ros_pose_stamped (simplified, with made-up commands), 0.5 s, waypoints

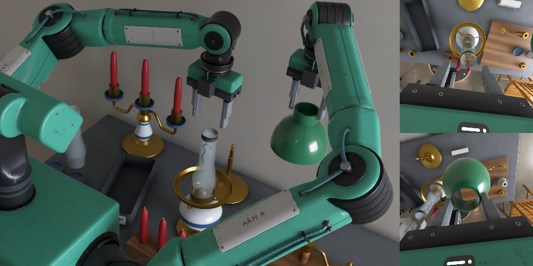R 600 -321 425, 0 0 -100, 0 -100 0, 55. L 513 -133 370, -1 0 -100, -1 -100 0, 61. Camera -403 -587 1105, 70 36 -61, 52 -85 8
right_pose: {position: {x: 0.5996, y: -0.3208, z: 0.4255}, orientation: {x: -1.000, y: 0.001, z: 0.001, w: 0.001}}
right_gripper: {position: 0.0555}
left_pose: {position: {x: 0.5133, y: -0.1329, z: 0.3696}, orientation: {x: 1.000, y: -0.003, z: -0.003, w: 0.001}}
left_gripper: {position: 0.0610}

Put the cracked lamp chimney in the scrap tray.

right_pose: {position: {x: 0.5996, y: -0.3211, z: 0.4254}, orientation: {x: -1.000, y: 0.000, z: 0.001, w: 0.001}}
right_gripper: {position: 0.0456}
left_pose: {position: {x: 0.5120, y: -0.1383, z: 0.2936}, orientation: {x: 1.000, y: 0.000, z: -0.001, w: -0.001}}
